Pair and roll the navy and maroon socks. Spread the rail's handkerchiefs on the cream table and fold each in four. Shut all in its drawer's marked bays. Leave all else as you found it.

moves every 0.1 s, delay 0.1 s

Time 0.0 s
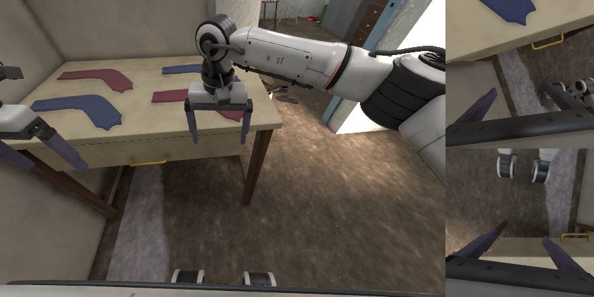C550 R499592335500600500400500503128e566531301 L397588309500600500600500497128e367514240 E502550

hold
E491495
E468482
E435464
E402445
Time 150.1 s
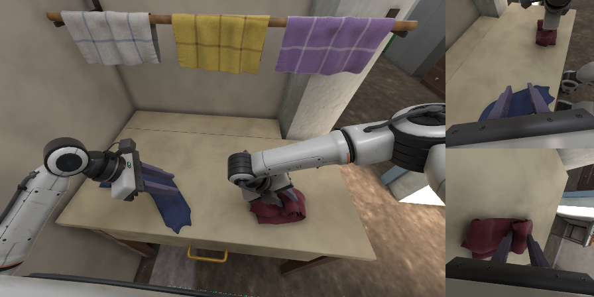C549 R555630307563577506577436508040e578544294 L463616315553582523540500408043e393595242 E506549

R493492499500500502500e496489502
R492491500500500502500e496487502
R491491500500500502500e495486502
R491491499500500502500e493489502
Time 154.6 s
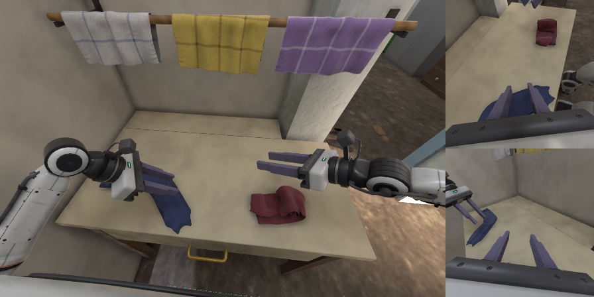C549 R533601327429547553567523570057e632536248 L464616315553582523540500408043e394595242 E506549

hold
B499500500
B490500500
B475500500
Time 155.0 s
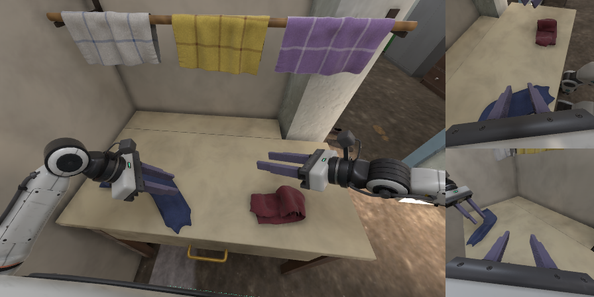C549 R533601327429547553567523570057e632536248 L463616315553582523540500408043e393595242 E506549

B462500500
B458500500
B463500500
B477500500
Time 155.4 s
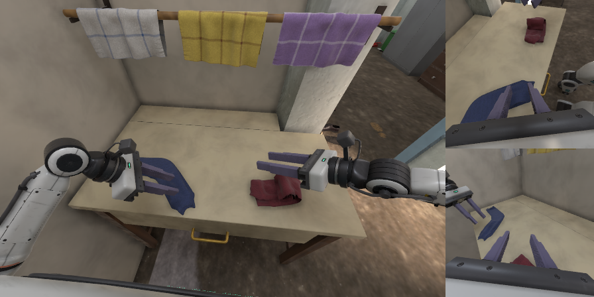C549 R533601327429547553567523570057e633536251 L464616315553582523540500408043e394595244 E506549

hold
R500502502
hold
hold
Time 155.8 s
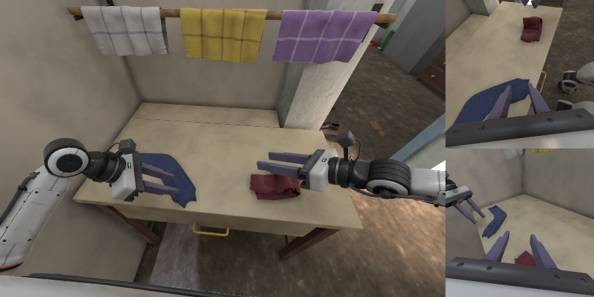C549 R533601327429547553567523570057e632536247 L463616315553582523540500408043e393595241 E506549

hold
hold
hold
R499500499
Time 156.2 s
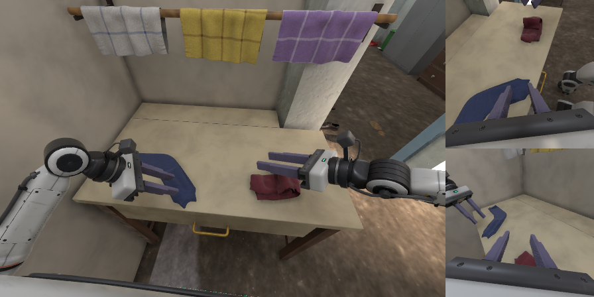C549 R533601327429547553567523570057e632536248 L463616315553582523540500408043e393595242 E506549

R495499498501499501500
R490497497502497502500
R484496496503495503500
R478494494505495504500
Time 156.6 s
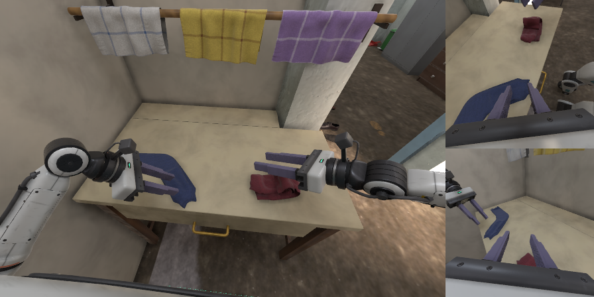C549 R530600326426544551565523573057e632537249 L463616315553582523540500408043e393595242 E506549

R474492492506494505500
R472489491507494507500e495513509
R468486492508494508500e493515512
R467484492509495509500e493520509
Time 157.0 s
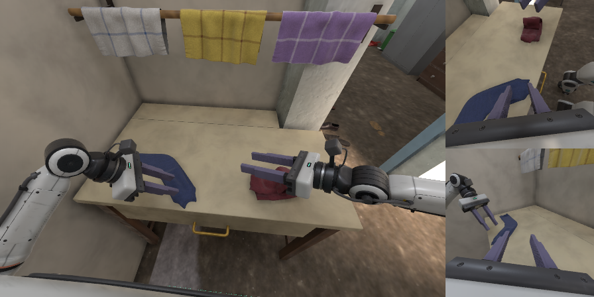C549 R518597323419533548556521580057e630543252 L463617315553582523540500408043e394596242 E506549

R467480492510496510500e492525507
R469477494511499511500e490529505
R473477497512502512500e489532503
R479477501512505512500e488533501
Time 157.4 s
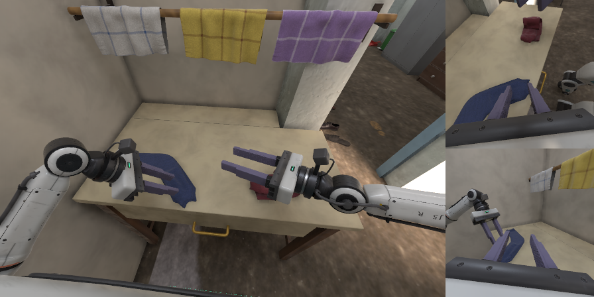C549 R504587320413512548550516585057e626553255 L463616315553582523540500408043e393595242 E506549

R485477505511508511500e487534498
R491480509509512509500e485536494
R499485513507515508500e484537490
R507492516505517506500e484538485
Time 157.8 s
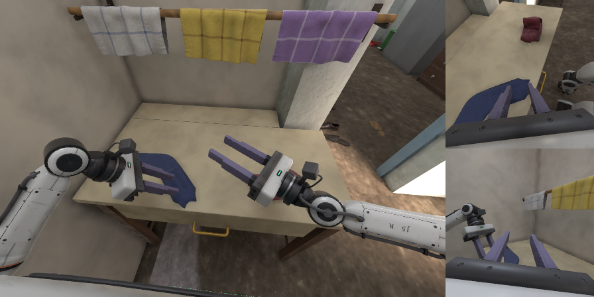C549 R498578323421491561560512579057e621568254 L463616315553582523540500408043e393595242 E506549

R514499518503519503500e483537481
R519507519500520500500e482534478
R524516518497521498500e482532476
R528524515494521496500e482530474
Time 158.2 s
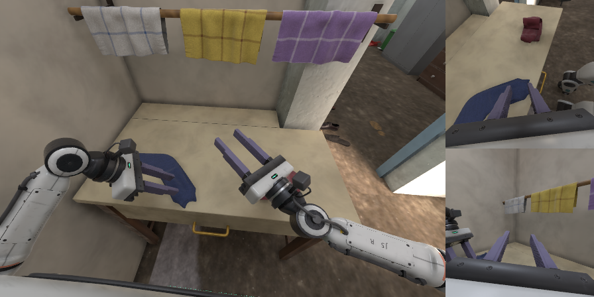C549 R505579331442487581580513559057e613584247 L463616315553582523540500408043e394595242 E506549

R530531511492519494500e483526472
R530535506490517493500e484522471
R529538501488515492500e484519471
R527538498488513491500e485516472
